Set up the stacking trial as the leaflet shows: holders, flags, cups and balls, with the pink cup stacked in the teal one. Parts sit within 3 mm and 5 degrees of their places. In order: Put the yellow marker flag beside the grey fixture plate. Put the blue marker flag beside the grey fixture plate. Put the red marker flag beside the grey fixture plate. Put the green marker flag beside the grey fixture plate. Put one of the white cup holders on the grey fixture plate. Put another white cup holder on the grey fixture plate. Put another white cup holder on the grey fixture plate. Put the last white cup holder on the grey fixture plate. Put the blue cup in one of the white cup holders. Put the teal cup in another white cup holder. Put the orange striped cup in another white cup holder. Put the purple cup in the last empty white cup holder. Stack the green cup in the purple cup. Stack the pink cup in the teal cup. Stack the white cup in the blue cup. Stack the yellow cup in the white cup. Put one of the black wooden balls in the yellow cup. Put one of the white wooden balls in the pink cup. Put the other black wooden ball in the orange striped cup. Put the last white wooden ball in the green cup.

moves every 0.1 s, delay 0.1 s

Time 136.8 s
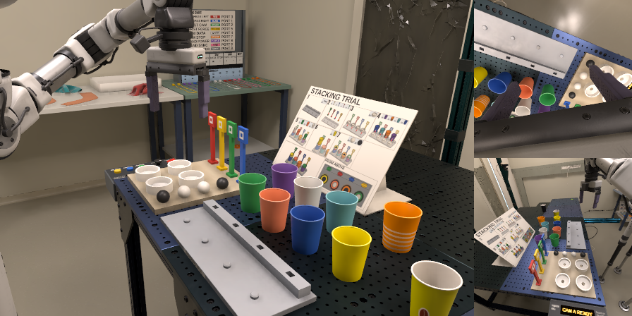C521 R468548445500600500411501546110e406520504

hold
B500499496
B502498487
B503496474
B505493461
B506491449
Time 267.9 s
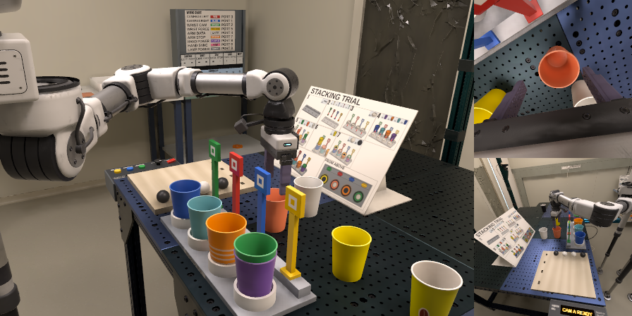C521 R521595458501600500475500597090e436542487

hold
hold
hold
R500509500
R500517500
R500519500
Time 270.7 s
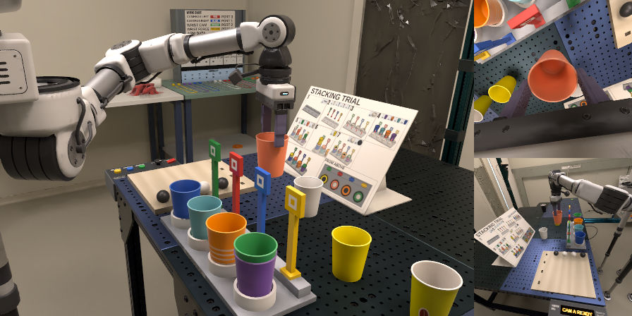C521 R516561456501600500472500596071e433525484

R476457486500499500500
R470463483500498500500
R463474479
R458486477499499501500
R456502476499498501500e467500500
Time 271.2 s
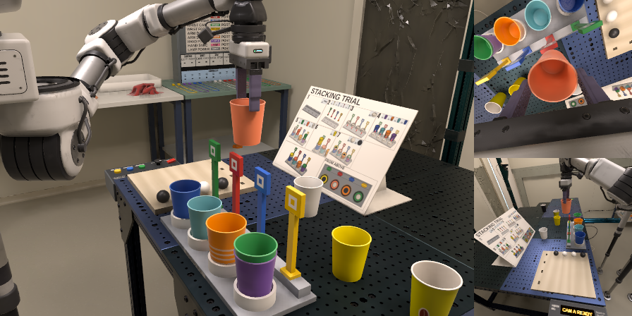C521 R499544446501600501470500595071e422517482

R458516477e466505501
R465531481e471513503
R474541486499499500500
R483547491
R490546494
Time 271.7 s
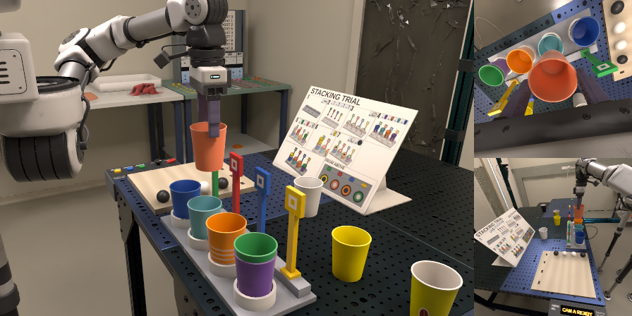C521 R483558438501600500467500594071e409522483

R495537497
R498525499
R499513500
R500504500
hold
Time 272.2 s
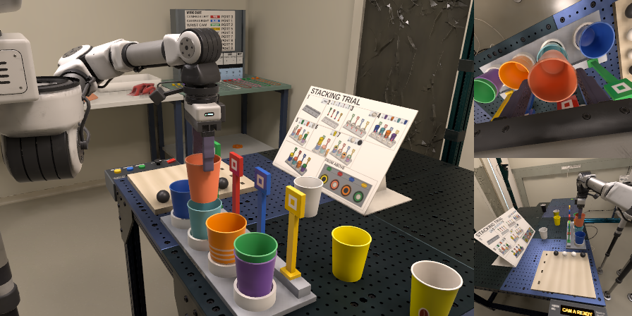C521 R481573437501600500467500594071e406531485

hold
R500509500e498501500
R500519499
R499529499
R499535500
R500532500
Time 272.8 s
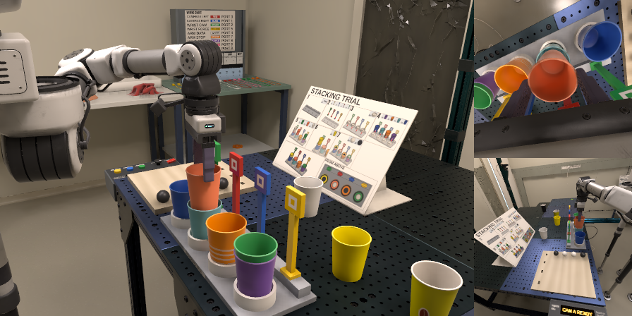C521 R481583436501600500467500594071e406536486

R500524500
R500517500
R500512500
R500509500
R500507500
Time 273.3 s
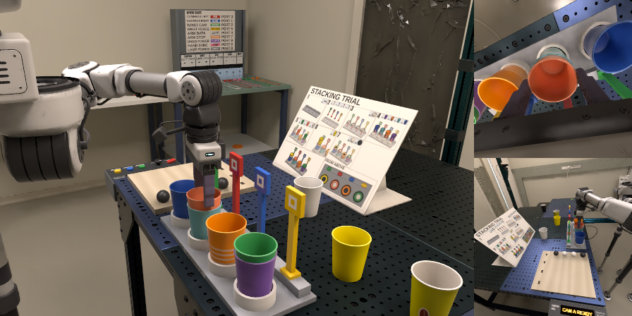C521 R481593437501600500467500594071e406541487

hold
hold
R500502500
hold
R500500500
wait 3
R500500500500500500515
hold
hold
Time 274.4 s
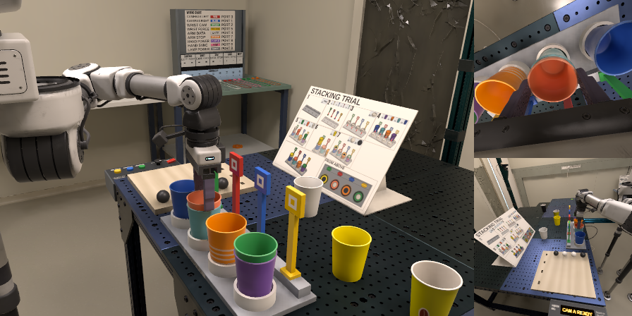C521 R481595436501600500467500594071e406541487

hold
hold
hold
R500499500
R500493501
R501486502
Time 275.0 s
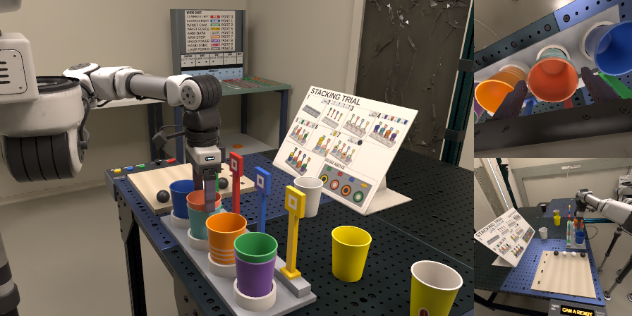C521 R481594436501600500467500594086e406541487

R511484507
R523485514500499500500
R534488520500498501500
R541490523500497500504
R545495523501496500500
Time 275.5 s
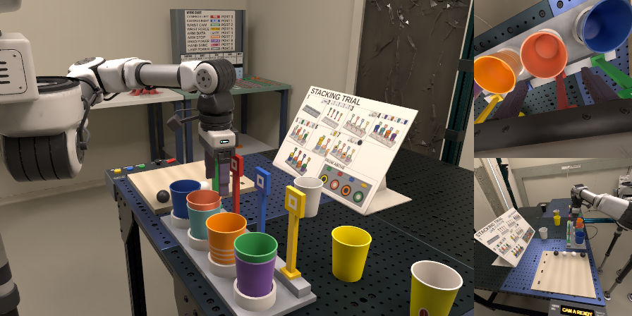C521 R490587442500600500466500594086e412537487

R546499522501495500500
R545503524500495500500
R544506526500496499500
R542508529501496499500
R541509531501496499500
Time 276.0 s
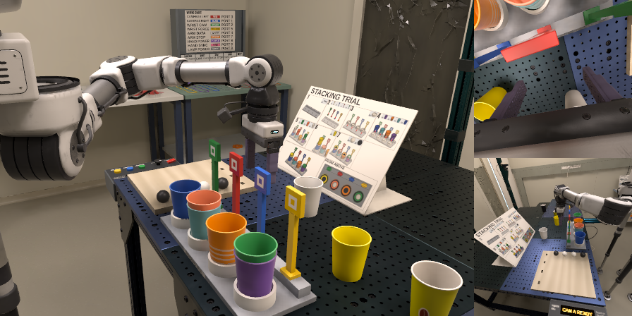C521 R514586455500600499458500591090e430537487

R540510531500496499500
R540510531500496499500
R539510530501496500500
R536512528501497500500
R529512522501498499500
